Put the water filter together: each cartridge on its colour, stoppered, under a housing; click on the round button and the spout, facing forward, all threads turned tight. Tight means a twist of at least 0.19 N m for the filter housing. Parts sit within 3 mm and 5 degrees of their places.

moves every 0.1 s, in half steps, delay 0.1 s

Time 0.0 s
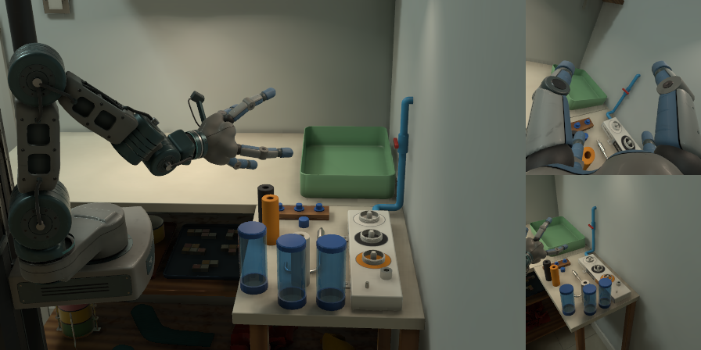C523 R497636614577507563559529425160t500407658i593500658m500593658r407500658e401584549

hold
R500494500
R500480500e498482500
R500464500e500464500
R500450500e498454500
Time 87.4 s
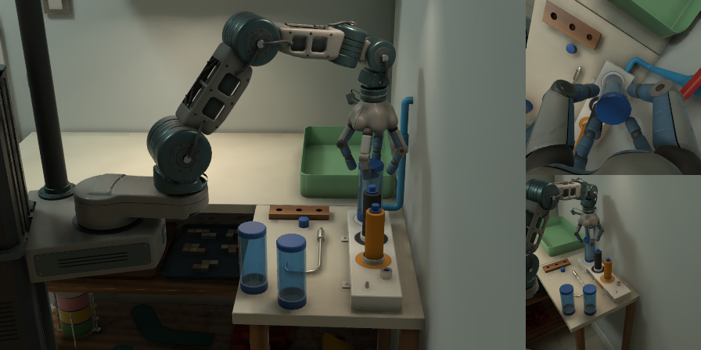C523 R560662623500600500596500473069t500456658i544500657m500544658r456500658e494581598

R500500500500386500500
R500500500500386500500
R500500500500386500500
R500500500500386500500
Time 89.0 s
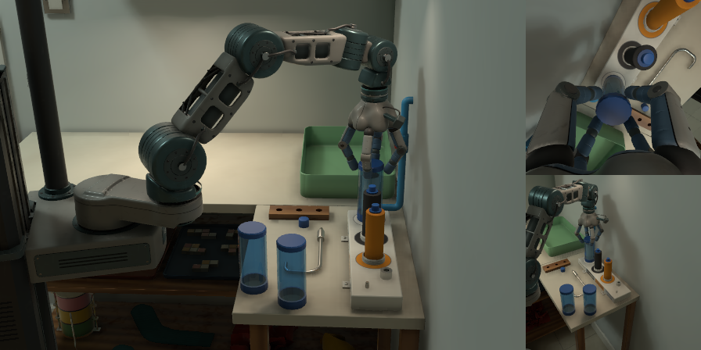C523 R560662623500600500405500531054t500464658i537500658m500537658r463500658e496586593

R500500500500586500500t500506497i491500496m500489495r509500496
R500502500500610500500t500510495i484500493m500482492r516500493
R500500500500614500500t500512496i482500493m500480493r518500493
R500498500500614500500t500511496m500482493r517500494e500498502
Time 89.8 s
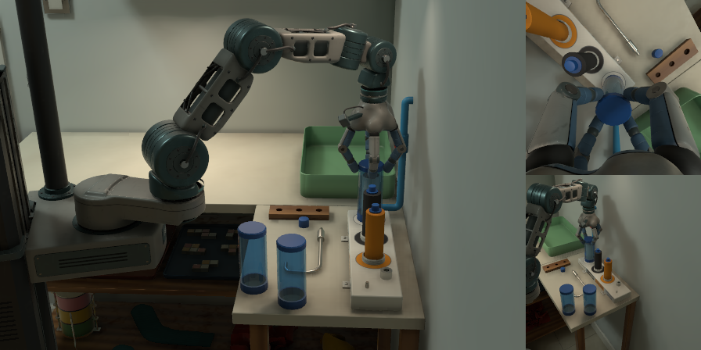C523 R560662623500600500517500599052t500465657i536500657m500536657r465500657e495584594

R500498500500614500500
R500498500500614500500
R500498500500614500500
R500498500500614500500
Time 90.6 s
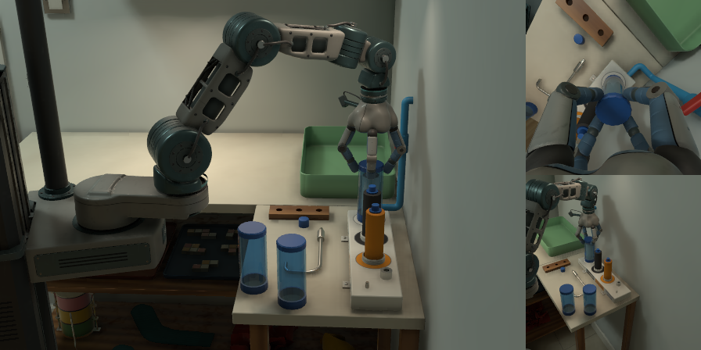C523 R560662623500600500597500476052t500465657i536500657m500536657r465500657e494581598

R500498500500614500500
R500498500500614500500
R500498500500614500500
R500498500500614500500
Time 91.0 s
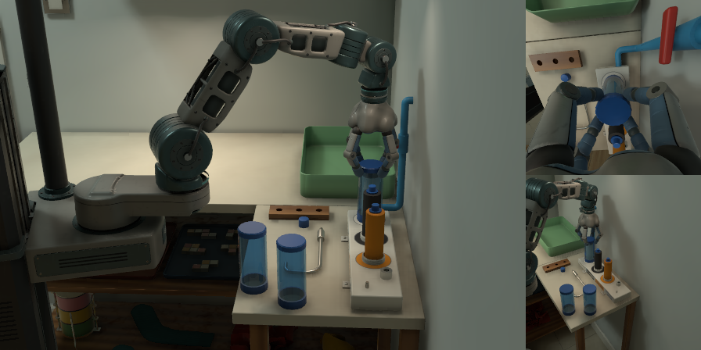C523 R560663623500600500548500412052t500465657i536500657m500536657r465500657e494581600

R500498500500608500500t500508498i487500496m500486496r513500496
R500498500500572500500t500503499i496500499m500495499r504500499
R500498500500532498500t500499500i501500500m500501500r499500500
Rt500497500i503500500m500503500r497500500
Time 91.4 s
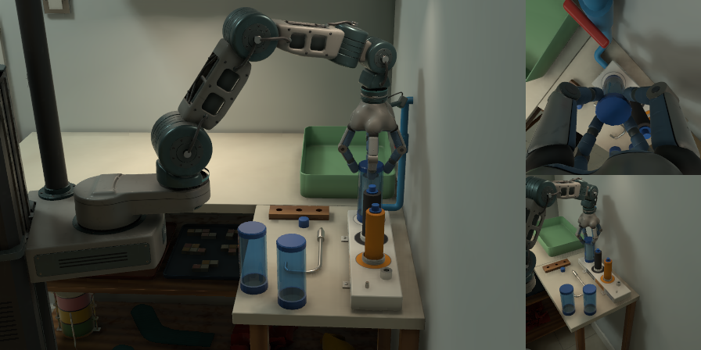C523 R560663623499600500487500401053t500464657i537500657m500536658r464500657e494580602

R500500500500502500500t500495500i505500500m500505500r495500500
R500500500t500494500i506500500m500507500r493500500
Rm500505500r495500500
hold
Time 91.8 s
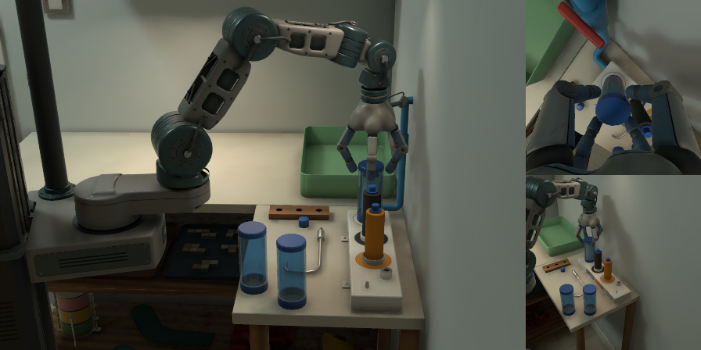C523 R560662623500600500485500401065t500458657i542500657m500542658r458500657e494580602

R500500500500476500500
R500500500500438500500e503504488
R500500500500408500500
R500500498500398500500
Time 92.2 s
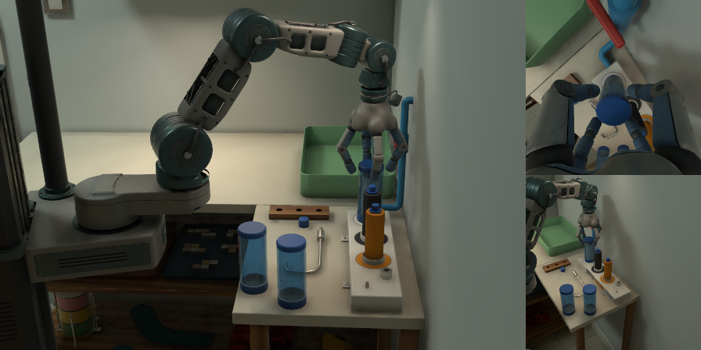C523 R560662623500600500514500401068t500457657i544500657m500544658r456500657e494580601

R500500500500396500500
R500500502500396500500
R500500498500396500500
R500500500500396500500
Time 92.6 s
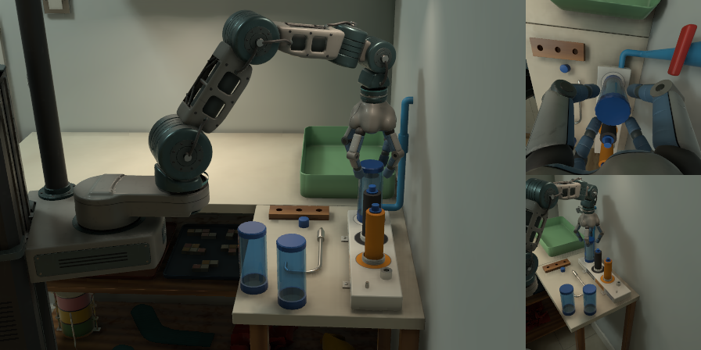C523 R560662623500600500578500437068t500457657i544500657m500544658r456500657e494581599

R500500500500398500500
R500500500500398500500
R500500498500398500500
R500500500500396500500
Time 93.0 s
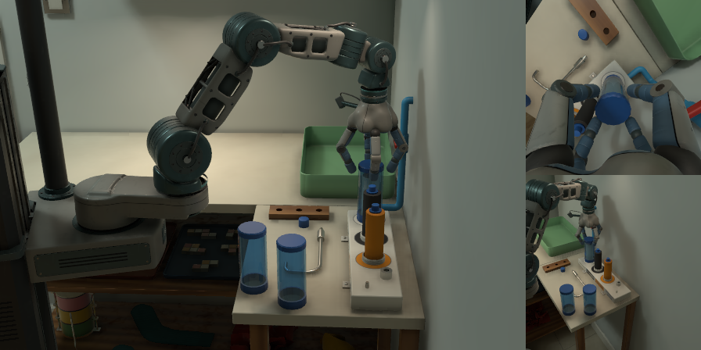C523 R561663623501600500600499507068t500457657i544500657m500544658r456500657e494581598

R500500500500416500500t500511500i488500500m500488500r512500500
R500500500500454500500m500487500
R500500500500484500500t500510500i489500500r511500500
Rt500501499i497500498m500497498r503500498
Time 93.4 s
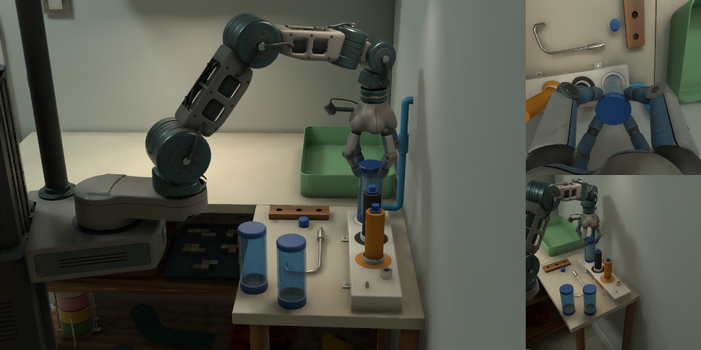C523 R560662623501600500585499553053t500464658i537500658m500536658r464500658e495582596

Rt500505497i490500495m500490495r510500495
Rt500510495i483500492m500483492r517500492
Ri483500494m500484494r516500494
hold
hold
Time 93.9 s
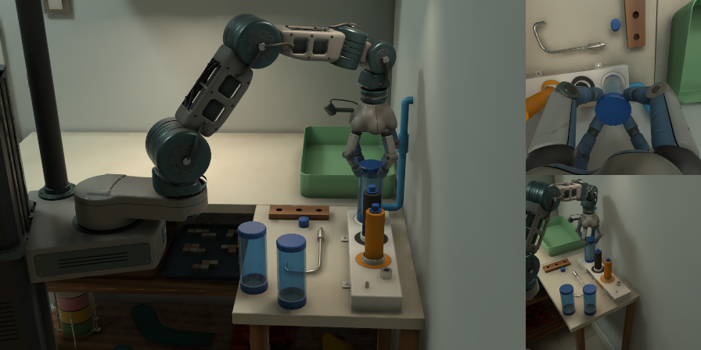C523 R561663623500600500585499553051t500464656i536500657m500535657r465500657e495582596

R500496500
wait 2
R500496500500542500500e500502500
R500496500500586500500
R500496500500606500500
R500496500500604500500
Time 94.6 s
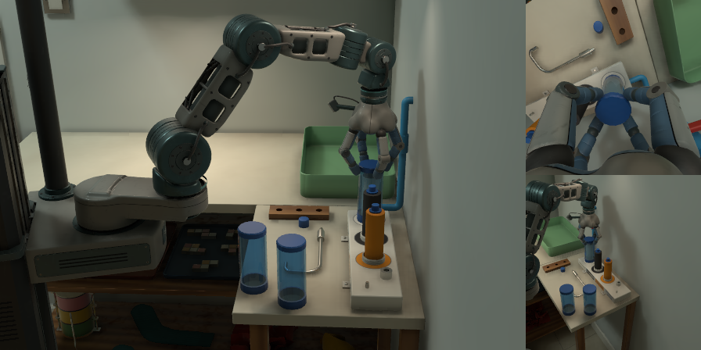C523 R561663623500600500599500517051t500464656i536500657m500535657r465500657e495582597

R500496500500588500500
R500496500500572500500
R500496500500562500500
R500496502500560500500
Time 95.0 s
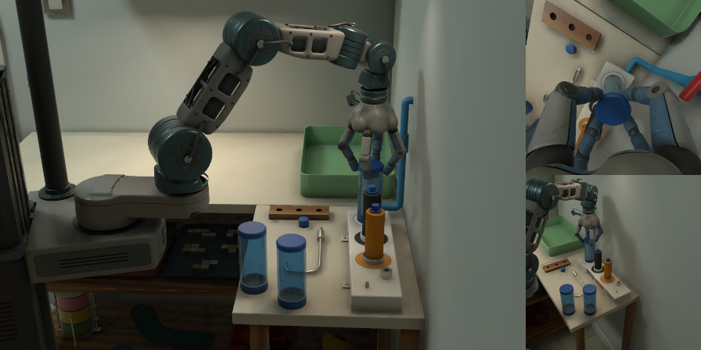C523 R560663623500600500591500458051t500464656i536500657m500535657r465500657e494581598

R500494502500560500500
R500494500500558500500i485499494r515499494e500500498
R500500500500494500500i485499494r516499494
Ri486499495r517499494
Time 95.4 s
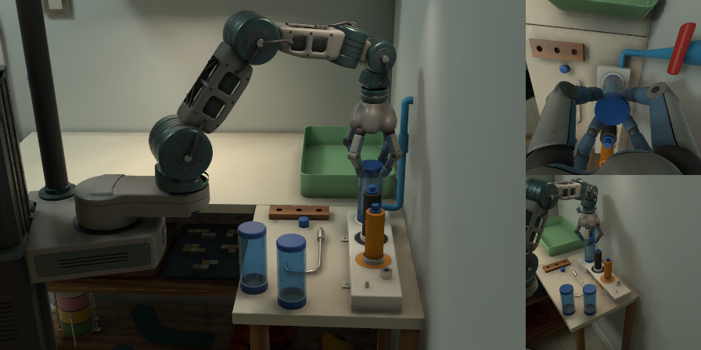C523 R561663623500600500570500429052t500463656i535500656m500535657r463500657e494581599

Ri486498495m500486495r517498494
Ri486498495r517498494
R498500500i486498495r517498494
R498500500500500500500i486498495r517498494
R498500500500512500500i486498495r517498494
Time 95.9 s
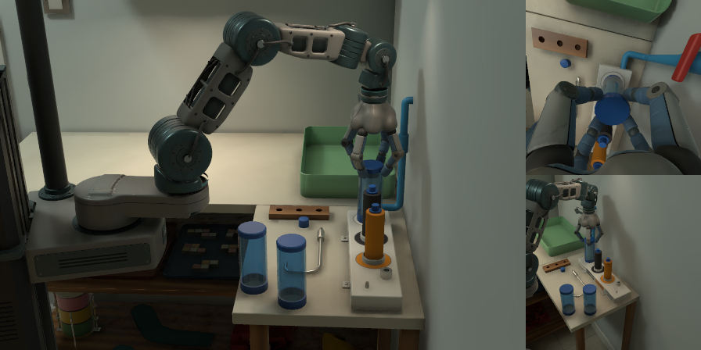C523 R561663623500600500578500438052t500463656i535500656m500535657r464500657e494581599

R498500500500526500500t500508498i488498496m500489496r514498495
R498502500500524500500t500503500i496499499m500496499r505499499
Rt500499500i501500500m500501500r499500500
Rt500497500i503500500m500503500r497500500
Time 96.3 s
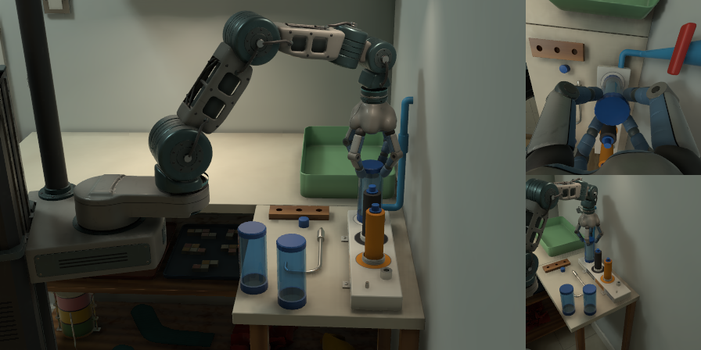C523 R561663623500600500570500429053t500463657i535500656m500535657r463500657e494581599

Rt500495500i504500500m500504500r496500500
hold
Rt500499500
Rt500499500i503500500m500503500r498500500
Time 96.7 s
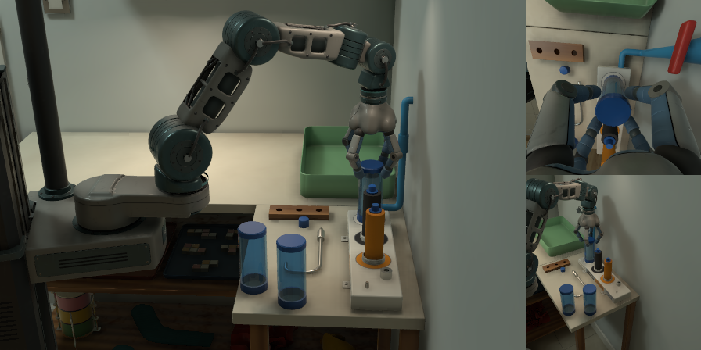C523 R560663623500600500569500428063t500458657i540500657m500540657r459500657e494581599

Ri503500500m500503500r498500500
Rm500503500r498500500
R500502500t500499501i502500501
hold
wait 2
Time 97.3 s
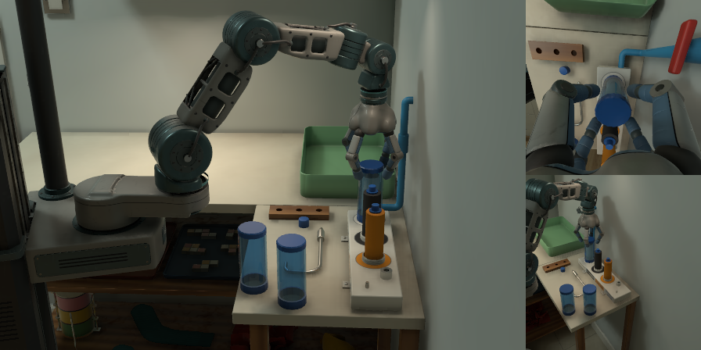C523 R560663623500600500569500428067t500457658i544500657m500543657r457500657e494581599

R498474496
R493452488500496500500t500499500i501500500m500501500r499500500
R478446465500472500500
R462456440500448500500m500502500r499500500
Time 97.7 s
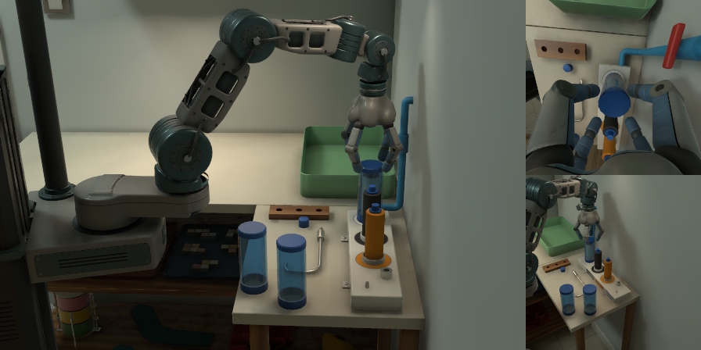C523 R559657621501600500571500430068t500456658i544500658m500544657r456500657e493580598

R447470421500442500500t500499500m500501500r499500500
R440480414500446502500
R438488412500454502500
R438492410498458502500t500499500i501500500m500501500r499500500
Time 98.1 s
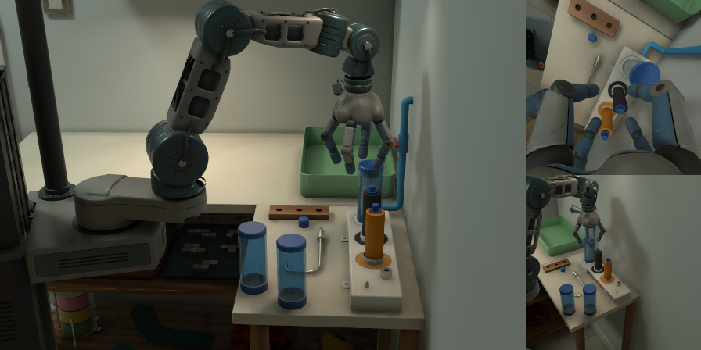C523 R548651605501600500593499463070t500455658i544500658m500545657r455500657e481573587

R436496408498460502500
R438498410500462502500
R438500410500462502500
R438502410500460502500t500499500i501500500m500501500r499500500
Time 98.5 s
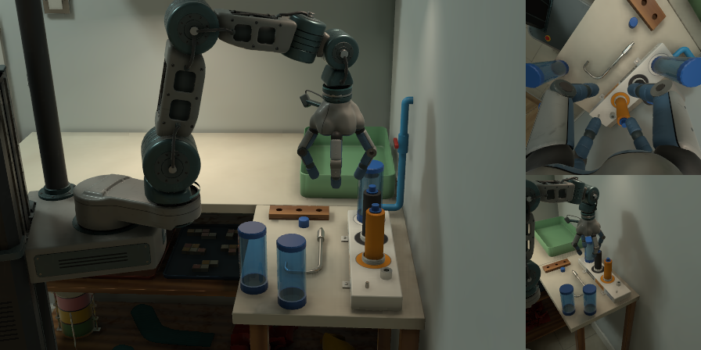C523 R535651586501600500600499491072t500454658i545500658m500545657r455500657e467569575

R438504410500460502500
R438508410498458500500t500499500i502500500m500501500r498500500
R438514410498454500500m500501500
R440520414500448502500t500499500m500501500
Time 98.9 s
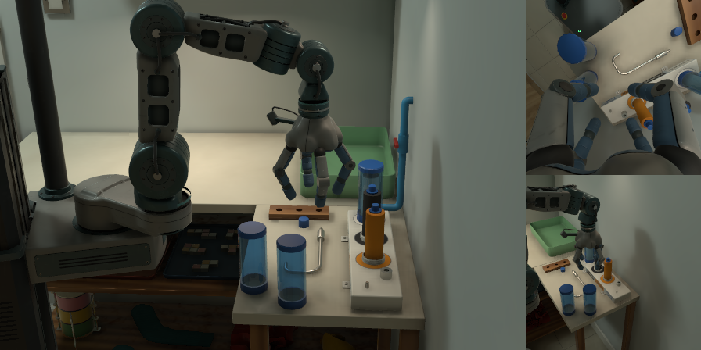C523 R522652567501600500598499522073t500453658i546500658m500546657r454500657e454567565

R447530423500444502500m500501500
R458538437500448500500
R474538462498468500500
R487534483498488502500
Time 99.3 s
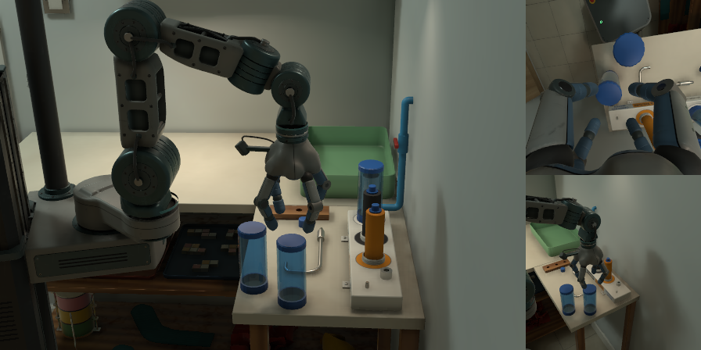C523 R512659552501600501583499555075t500453658i547500658m500547657r453500657e445567558

R498520496
R500506498500500500500
hold
hold
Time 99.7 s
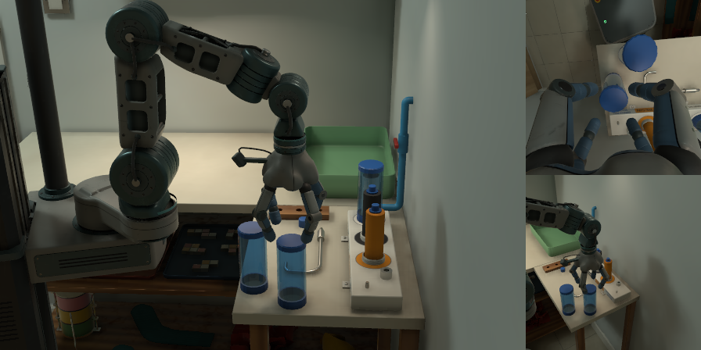C523 R511662550500600500582500558075t500453658i547500658m500547657r453500657e446567558

hold
R500528500
R502554500500502500500
R502550500
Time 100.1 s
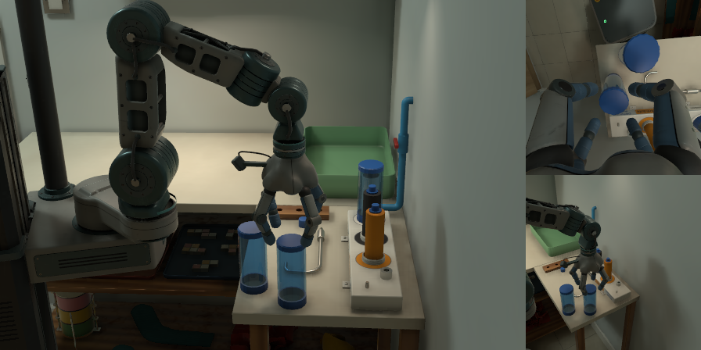C523 R511666550500600500582500557075t500453658i547500658m500547657r453500657e447567557

R500530500
R498512500
hold
hold
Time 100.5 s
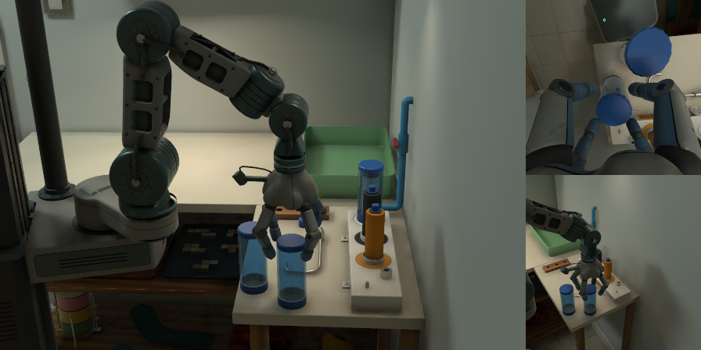C523 R511672550500600500582500557075t500453658i547500658m500547657r453500657e451568557

Rt500506500i494500500m500494500r506500500
Rt500512500i488500500m500488500r512500500
Rt500513500i488500500m500488500r512500500
Rt500511500i489500500m500489500r511500500
Rt500502499i496500499m500496499r503500499
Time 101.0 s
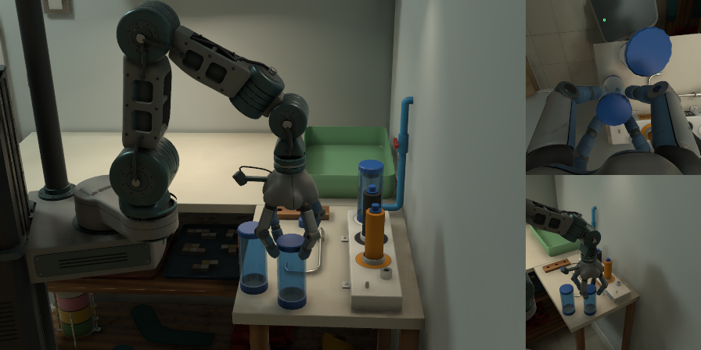C523 R511672550500600500582500557055t500463658i538500658m500538657r462500657e451568557

Rt500506497i489500496m500489496r509500496
Rt500510495i483500493m500483493r516500493
Rt500511496i482500493m500482493r517500494
hold
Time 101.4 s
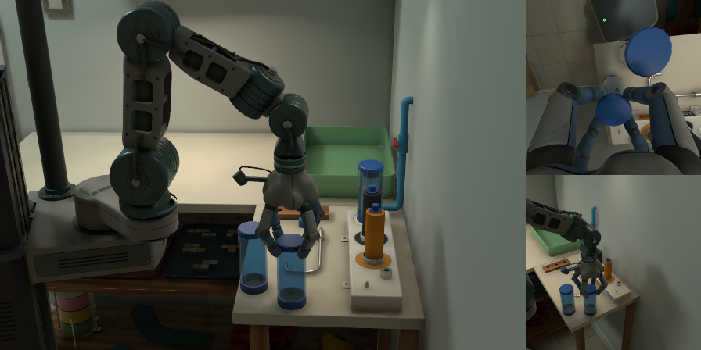C523 R511672550500600500582500557052t500465657i535500657m500536657r465500657e451568557

hold
R500470500500486498500
R500438500500470496500
R502410504498454494500
R507400510498442494500
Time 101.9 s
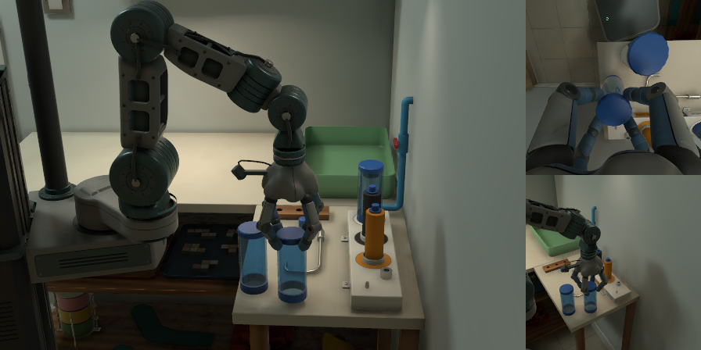C523 R511666550502600500576499565052t500465657i535500657m500536657r465500657e447567557

R513398517496432494500
R520404525496428492500
R528414534496428492500
R533424544494428492500
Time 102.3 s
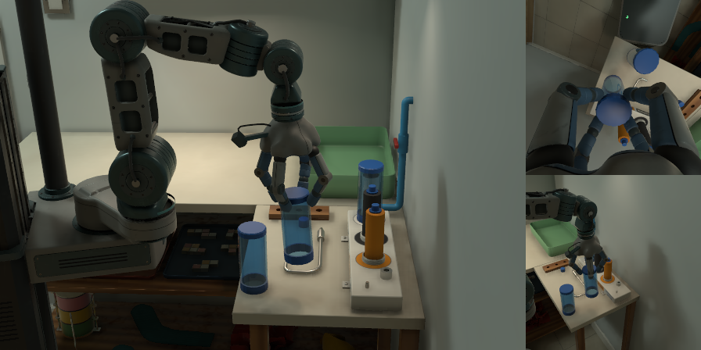C523 R514645553507600499539498592052t500465657i535500657m500536657r465500657e438567558

R541436552492428493500
R546446559492428493500
R552460569492428493500
R559470576490430493500
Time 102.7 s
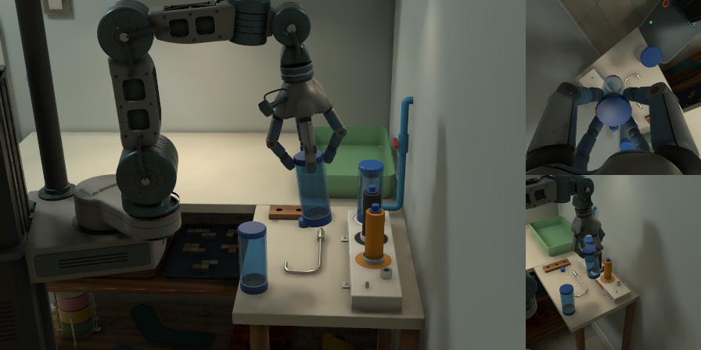C523 R522631564513599499488502599052t500465657i535500657m500536657r465500657e442567559

R563480582488432493500
R565488584488436493500
R565496584490440493500
R565498582490442493500
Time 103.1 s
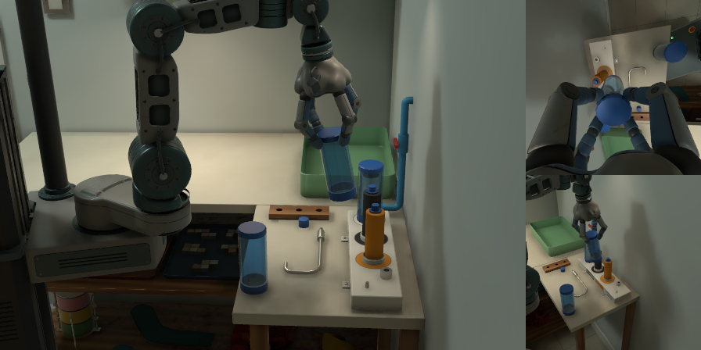C523 R535626580518598499442511581052t500465657i535500657m500536657r465500657e454567566

R561502578488446493500
R555504571490452495500
R535508546492468497500
R515510517496482496500
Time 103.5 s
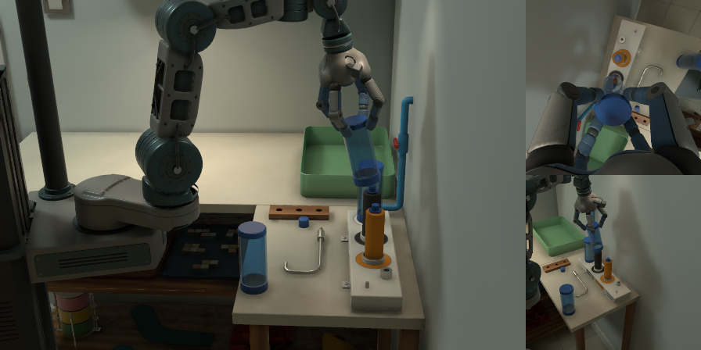C523 R548626597522598499416519551052t500465657i535500657m500536657r465500657e466569577

R502506502
R498502500500498498500
hold
R500500500
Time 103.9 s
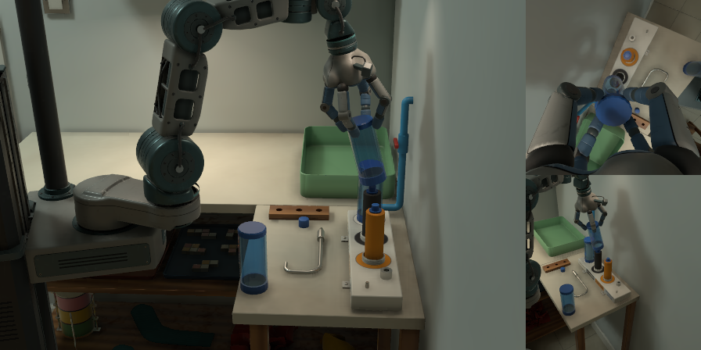C523 R550628599523597499413521544052t500465657i535500657m500536657r465500657e467569578

hold
R504504498500500502500
R510516497500500506500
R516530499501500512500
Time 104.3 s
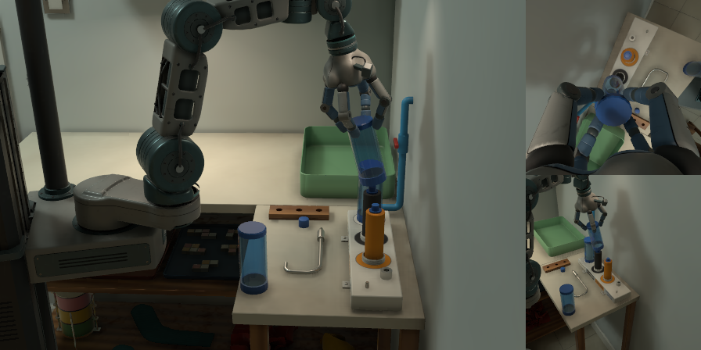C523 R550628599523597499413521544052t500465657i535500657m500536657r465500657e468569578

R522544499501500516500
R528556498501500520500
R530566498501500522500
R528570498501500522500e572540501
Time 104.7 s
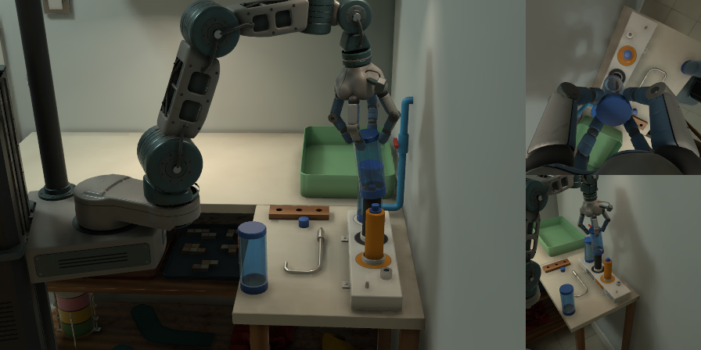C523 R554637599512599499411511544052t500465657i535500657m500536657r465500657e477573580

R522570499501500516500
R512566499501500510500
R504558500
R500546502
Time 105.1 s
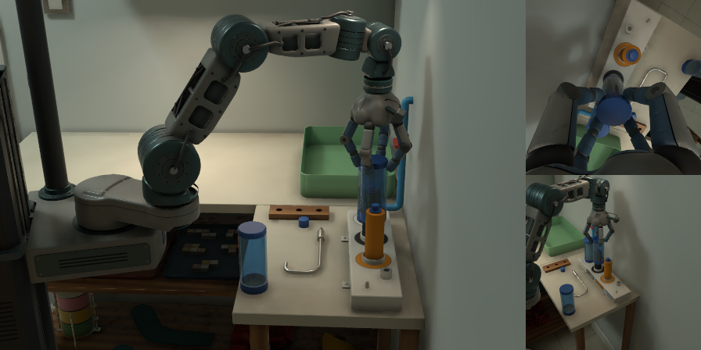C523 R559652599499600499410499544052t500465657i535500657m500536657r465500657e490580581

R500530498
R500516498
R500506500
hold
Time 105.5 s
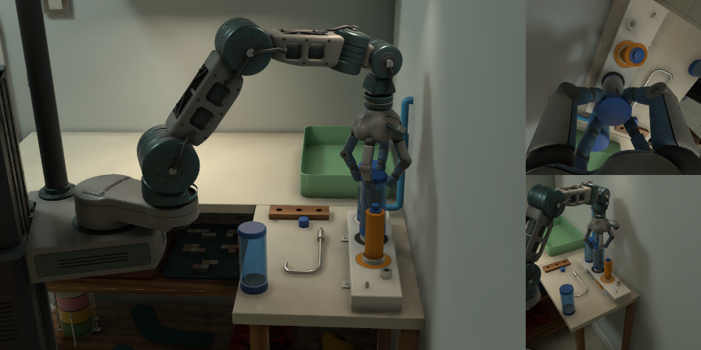C523 R559659599499600500410499544052t500465657i535500657m500536657r465500657e491581580

hold
hold
R500500500
R498504502
R496506502
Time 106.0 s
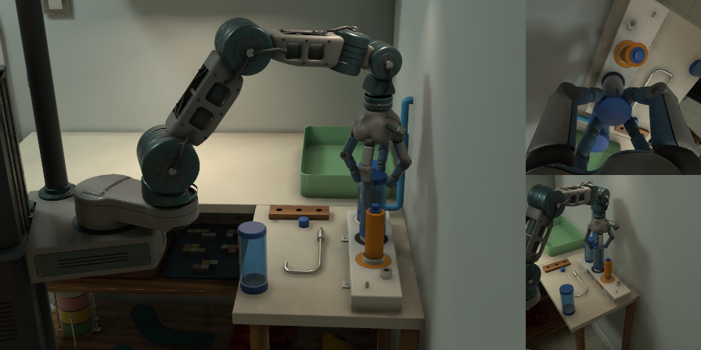C523 R559659599499600500410499544052t500465657i535500657m500536657r465500657e491581580

R498508502
R500506500500524500500
R500508500500566500500
R500508500500598500500
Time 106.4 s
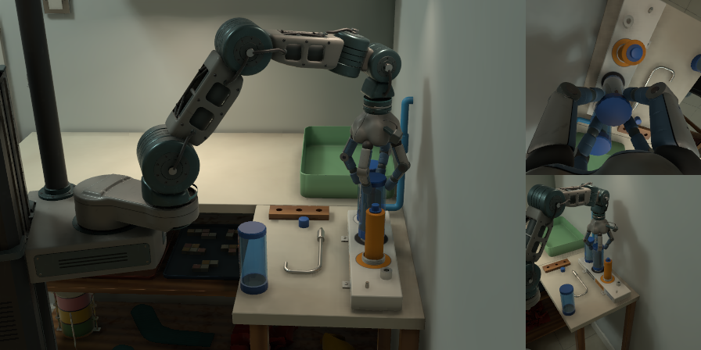C523 R558661599499600500416499555052t500465657i535500657m500536657r465500657e491581581

R500510500498610500500
R500510502498612500500
R500508502498612500500
R500508502500612500500
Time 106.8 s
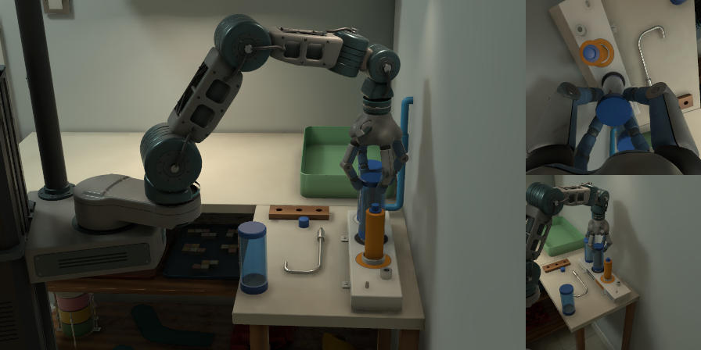C523 R558661599500600500479500598051t500465657i535500657m500536657r465500657e491580582

R500508502498612500500
R500506502498610502500
R500506502498610502500
R500506502498612500500
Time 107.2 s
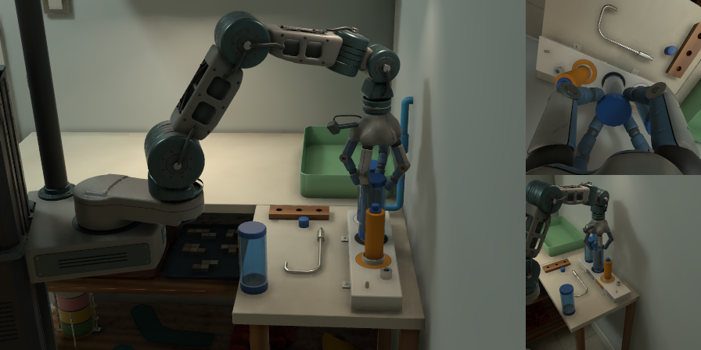C523 R558661599499600500555501583051t500465657i535500657m500536657r465500657e490578584

R500506502498612500500
R502506500498612500500
R502506500498612500500
R502506500498612500500
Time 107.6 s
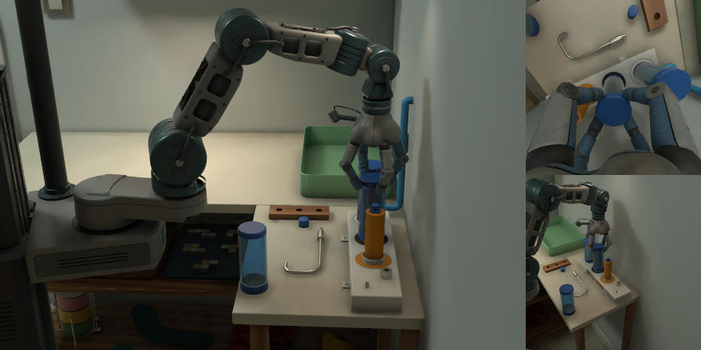C523 R558661599499600499598501518051t500465657i535500657m500536657r465500657e490577587

R502506500500610500500
R500504500500610500500t500509497i483500493r515500494
R500504500498612500500
R502504500498612500500
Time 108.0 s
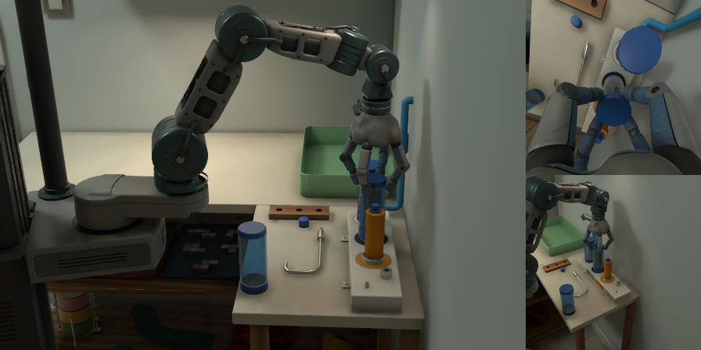C523 R558661599499600500582500442052t500465657i535500657m500536657r465500657e490577589

R500504500498612500500
R500502500498612500500
R500502500500612500500
R500502500500588500500
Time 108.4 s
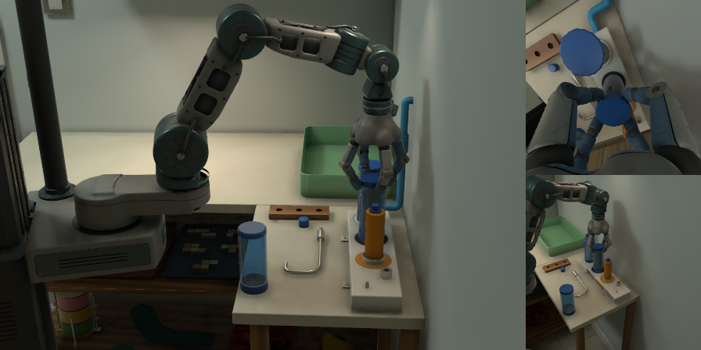C523 R558661599499600499515499401052t500465657i535500657m500536657r464500656e490576593

R500502500500544500500
hold
hold
R500498500t500507498i487500496m500487495r512500496
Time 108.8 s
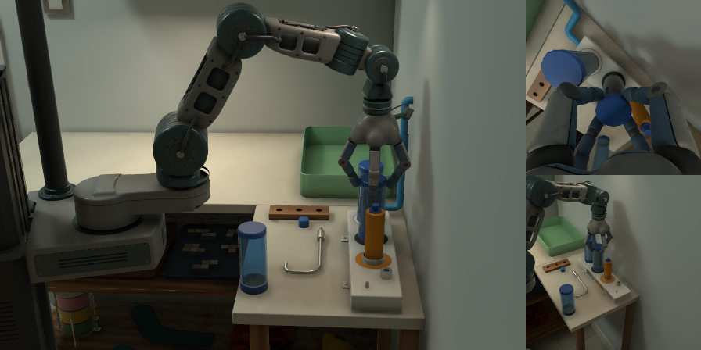C523 R558661599499600500485500401052t500465657i535500657m500536657r465500656e490576594

R500496500t500502500i496500499m500495499r504500499
R500496500500500502500t500499500i501500500m500501500r499500500
R500496500500492502500t500497500i503500500m500503500r497500500
R500498500500454500500t500495500i505500500m500505500r495500500
R500498500500412500500t500493500i506500500m500506500r493500500
